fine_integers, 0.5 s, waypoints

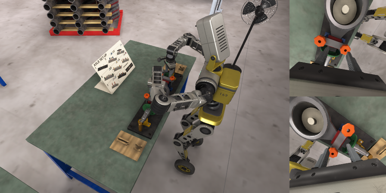R 356 -84 1021, 1 0 -100, 70 -71 1, 56. L 350 187 1033, 0 0 -100, -99 -12 0, 56. Base. Camera 56 985 1933, 29 -61 -74, -90 -44 1
35625,-8361,102105,29030,11898,65,5562,35024,18694,103337,23522,-20787,29,5623,0,0,0

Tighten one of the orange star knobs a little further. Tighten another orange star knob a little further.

32773,-8382,101610,20977,23351,78,5561,32201,18638,101837,28832,-12483,74,5623,20,-1,0
